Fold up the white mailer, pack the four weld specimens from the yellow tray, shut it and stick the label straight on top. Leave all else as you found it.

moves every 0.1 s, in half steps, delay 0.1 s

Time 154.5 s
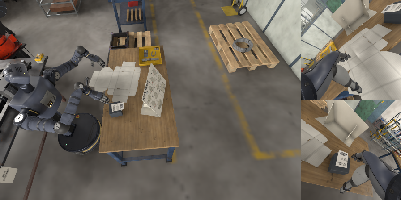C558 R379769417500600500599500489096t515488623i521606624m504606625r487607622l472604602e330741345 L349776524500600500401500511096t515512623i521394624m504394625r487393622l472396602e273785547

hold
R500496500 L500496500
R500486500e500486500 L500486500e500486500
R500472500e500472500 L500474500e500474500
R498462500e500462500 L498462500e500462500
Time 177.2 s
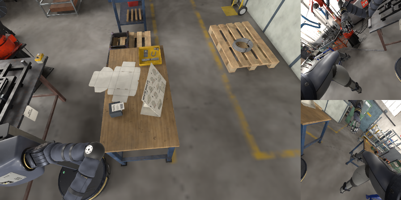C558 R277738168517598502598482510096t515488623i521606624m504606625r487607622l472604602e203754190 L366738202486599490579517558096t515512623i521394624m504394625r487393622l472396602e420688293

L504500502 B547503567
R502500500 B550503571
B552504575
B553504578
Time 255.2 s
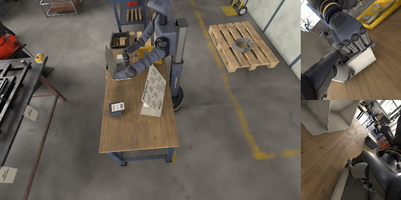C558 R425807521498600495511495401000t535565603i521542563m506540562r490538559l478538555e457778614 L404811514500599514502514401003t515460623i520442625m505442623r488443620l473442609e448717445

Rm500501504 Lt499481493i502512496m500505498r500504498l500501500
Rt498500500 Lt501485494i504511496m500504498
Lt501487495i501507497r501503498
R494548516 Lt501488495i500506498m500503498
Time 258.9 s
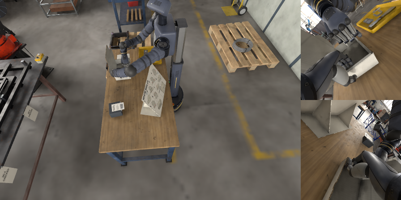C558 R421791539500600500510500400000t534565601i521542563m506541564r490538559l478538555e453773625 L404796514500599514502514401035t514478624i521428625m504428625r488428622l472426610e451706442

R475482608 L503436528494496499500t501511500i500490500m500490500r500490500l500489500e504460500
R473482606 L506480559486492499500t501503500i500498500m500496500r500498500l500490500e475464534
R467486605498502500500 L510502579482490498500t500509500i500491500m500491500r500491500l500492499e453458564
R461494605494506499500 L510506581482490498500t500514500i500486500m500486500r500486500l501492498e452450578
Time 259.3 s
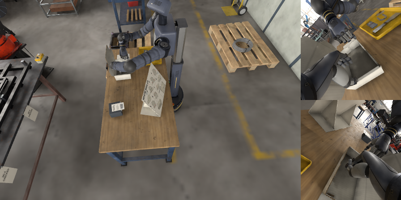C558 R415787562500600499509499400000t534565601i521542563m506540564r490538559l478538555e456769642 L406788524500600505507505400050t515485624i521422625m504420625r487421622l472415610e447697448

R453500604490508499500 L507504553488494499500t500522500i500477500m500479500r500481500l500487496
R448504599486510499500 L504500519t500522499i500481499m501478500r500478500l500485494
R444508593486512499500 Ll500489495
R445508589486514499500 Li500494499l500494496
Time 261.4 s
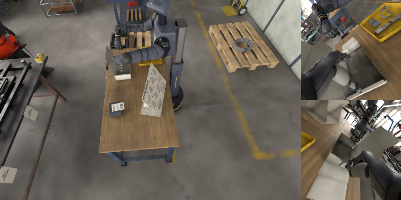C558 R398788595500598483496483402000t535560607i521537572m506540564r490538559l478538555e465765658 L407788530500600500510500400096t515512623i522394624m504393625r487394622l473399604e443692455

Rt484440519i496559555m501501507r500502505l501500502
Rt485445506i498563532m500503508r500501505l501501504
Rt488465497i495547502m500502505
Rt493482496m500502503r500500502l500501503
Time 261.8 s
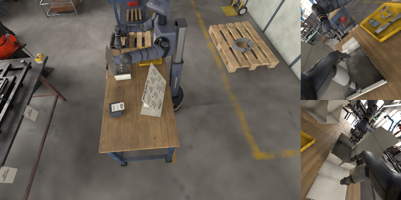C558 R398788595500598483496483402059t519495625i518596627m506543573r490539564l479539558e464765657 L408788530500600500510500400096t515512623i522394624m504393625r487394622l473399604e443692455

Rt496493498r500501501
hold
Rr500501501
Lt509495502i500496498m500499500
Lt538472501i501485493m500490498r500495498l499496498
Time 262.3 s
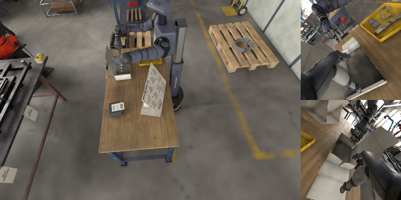C558 R398788595500598483496483402071t515488623i515605624m506544574r490540565l478539560e464765657 L408788530500600500510500400096t515512623i522394624m504393625r487394622l473399604e443692455

Lt558442486i503472483m500477495r499486495l496492495
Lt549417466i505469476m500466487r497473486l492485489
Lt509413453m500466480r496470481l489483485
Lt482437463r496480485
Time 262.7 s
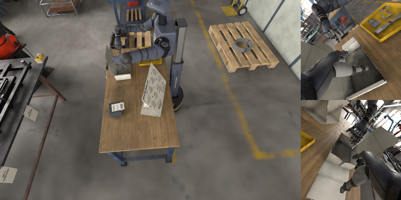C558 R398788595500598483496483402071t515488623i515605624m506544574r490540566l479539560e464765657 L408788530500600500510500400075t574459612i524369610m504370620r486379616l469393600e443692455

Lt483470481r498491492l494490490
Lt489491495i500508506m500500499l498496496
Lt499507508i498553518m500528518r501514510l499500500
Lt495518517i495589493m501584515r503561519l504533518
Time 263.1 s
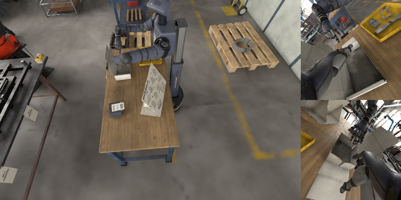C558 R398788595500598483496483402071t515488623i515605624m506544574r490540566l479539560e464765657 L408788531500600500510500400025t560399576i526367608m504351606r483359602l461378587e443692455

Lt486528522i495583455m501605474r506598490l513573506
Lt476526518i497543444m501576444r506585449l517579471
Lt480516509m500530450r504543443l510550452
Lt490510504m500504479l505513463
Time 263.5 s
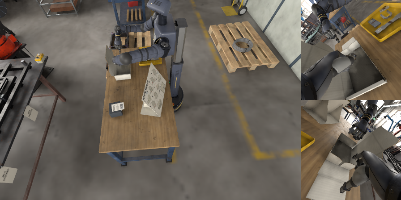C558 R398788595500598483496483402071t515488623i515605624m506544574r490540566l479539560e464765657 L408788530500600500510500400000t541427600i521459570m505459579r489463581l473461581e443692455

Lt497504501i500499496m500500493l503499485
Rt499501500i500499500 L500502500t499504502m500499494r500499495l501498494
R500504504t499503501i500496501 L500534504t499502501
R499510510t500503501i500499500 L499578510t499502500
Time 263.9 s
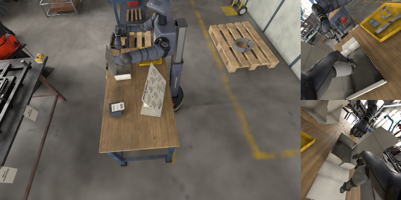C558 R398788595500598483496483402069t515489623i515602625m506544574r490540566l479539560e465765658 L407789531500600500510500400000t535434603i520458563m505460565r490463561l478463555e442694455

R497514514t500507502i500499501 L497606512
R496514516t500502501i500503499 L497610514t500500499
R498514516t500504501i500499500 L499602512500498502500
R499514514t500519503i500482503m500500498r500501498l500500498 L501592510
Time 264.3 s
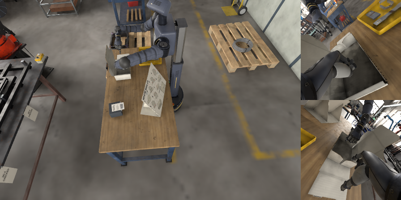C558 R397791598500598483496483402063t515493625i515600625m506544574r490540566l479539560e466765658 L407811533501600500510500400000t535435602i520458563m505460564r490463559l478462554e437712461

R499512514t500503500i500495500m500500501r500500501l501500500 L499570506
R499512514m500500501 L500548502
R499514514t500493498l500500501 L500530500
R497516514t500500499i500500499 L502526498t499502503
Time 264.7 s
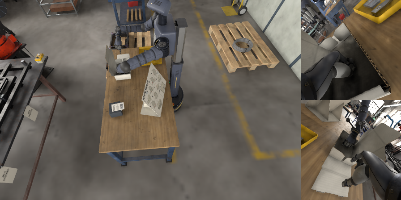C558 R397794601500598483496483402054t515499625i515593626m506544574r491540566l479539559e467765659 L406824534500600501511501401000t535432598i520457563m505460564r490463559l478462554e437721463

R494516516500500500500t500502499i500496499
R492516515t500504500i500496499 Lt499503505
R492516515t500503500i500495495 Lt498504507
R494516516t500504498i500495493 Lt498505507
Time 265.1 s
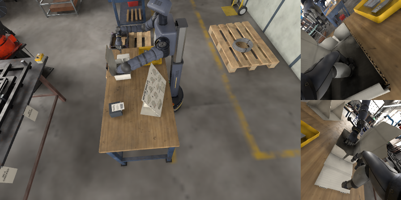C558 R397797604499598483496483402051t515500625i515590625m506544574r491540567l478539560e468765659 L406824534500600501511501401000t535432597i520457563m505460564r490463559l478462554e437722462

R494516516i500496492 Lt498505508
R492516515t500504495i500497492 Lt498505507
R492516515t500504493i500497493 Lt498505508
R495518514t500505492i500496493 Lt497506508
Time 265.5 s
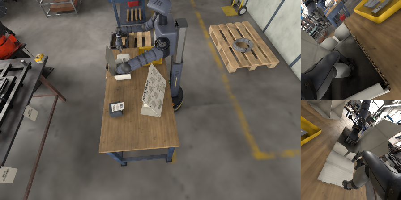C558 R396800607499598483496483402042t515506621i515583614m506544574r491540567l478539560e468765660 L406824535500600502511502401000t535432598i520457563m505460564r490463559l478462554e438722462

R495520514t500505491i501496494 Lt497506509
R494522516t500505492i501496496 L502526500t497507509
R492526515t501505493i501496499 Lt497507510
R492530515t500505495i500496500 Lt497508510
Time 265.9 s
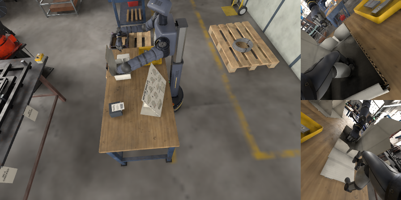C558 R396804611499598483496483402033t515513610i516578607m506544574r491540567l478539560e469766660 L407824535500600502511502401000t534432598i520457563m505460564r490463559l478462554e438722462

R493550509t500504497 Lt497508511
R495574506t500503499i500497499r500500499 Lt497509511
R496574502t501507499i501493498m500500497r500500497l501500498 Lt497509512
R496556498t501502500i500501500m500499500r499500500l501500500 Lt497510512
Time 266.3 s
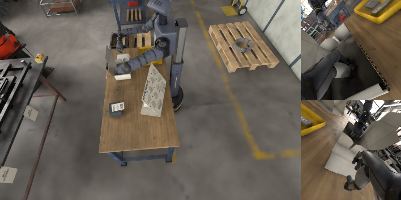C558 R396816612500598483496483402026t516518607i517573607m506544574r491540566l478539560e469769656 L407823535500600502511502401000t534433599i520457563m505460564r490463559l478462554e438722462

R497534490i500502501m500500501 Lt497510513
R498514482t500498500l500500501 Lt497511513
R499506474 Lt497512514
R499506472 L500528498
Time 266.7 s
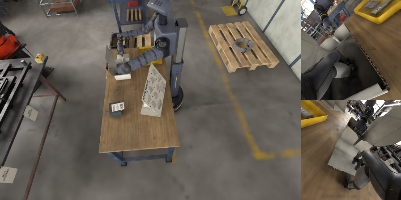C558 R396821609499599483496483402024t516519606i517574608m506544575r490540566l479539560e469770654 L407823535500600503510503401000t534433599i520457563m505460564r490463559l478462554e438722462

R500498476496498500500 Lt497513514
R500490478492498499500
R498490482 Lt497513514
R498494482t502506497
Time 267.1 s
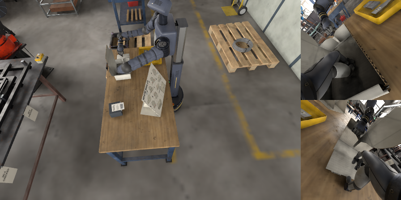C558 R396820608499598481497481402029t515514609i517574608m506544575r490540566l479539560e470770654 L407823535500600503510503401000t534433600i520457563m505460564r490463559l478462554e438722461

Rt502507496 L500530496t497514514
Rt502508496
R498500484496500498500t503509495
R500492482494500499500t503509495 L500530496
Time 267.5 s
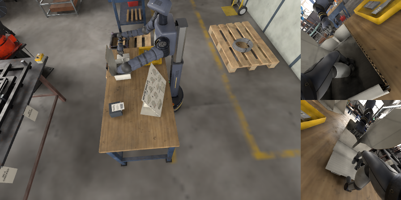C558 R396819608499598481497481402029t516515608i517574608m506544575r490540566l479539560e469770654 L407823535500600503510503401000t534433600i520457563m505460564r490463559l478462554e438722461

R500482480490500499500t503509495 Lt498515514
R500478476488500499500t503509494
R501478474486500499500
R501478474486500499500
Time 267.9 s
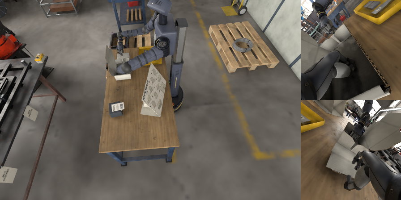C558 R396815608498597475497475403024t518520605i517574608m506544575r490540566l479539560e470770655 L407823535500600503510503401000t534435601i520457563m505460564r490463559l478462554e438722461

R502480476488500499500
R503478474486500499500
R501470474482500498500t501500500
R500464476480500498500t501498501
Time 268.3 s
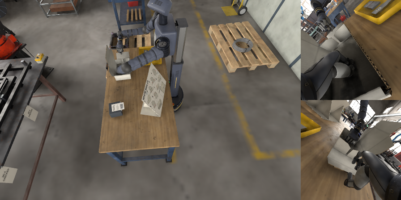C558 R396808604498594466497466406018t519525602i517574608m506544575r490540566l479539560e471771655 L407823535500600503510503401000t534434601i520457563m505460564r490463559l478462554e438722461

R498456482480500498500t499496503
R498454482480500500500t498495503 L500530498
R498458480480500500500
R499456466480500500500t498498501
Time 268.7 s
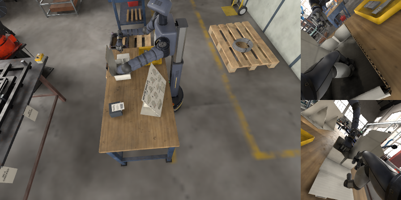C558 R397798598498588452497452412023t518521606i517574608m506544575r490540566l479539560e471772654 L407823535500600503511503401000t534434601i520457563m505460564r490463559l478462554e438722461

R501452450482500500500
R503460434486500499500 Lt499515513
R504472420490500499500
R505482414
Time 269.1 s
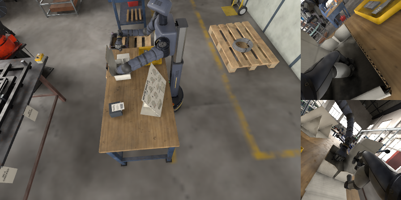C558 R399788586498582442497442418024t516520606i517574608m506544575r490540566l479539560e471775649 L407823535500600503510503401000t534434600i520457563m505460564r490463559l478462554e438722461

R505488414
R504496422
R500502438
R494498495502500498500
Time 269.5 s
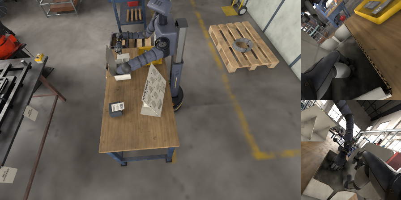C558 R400785568498581441497441419024t516520606i517574608m506544575r490540566l479539560e469778642 L407823535500600503510503401000t534435600i520458563m505460564r490463559l478462554e438722462

R488490563504500498500
R485474587512500499500 L502530498
R487460573524500498500
R485472573522496498500
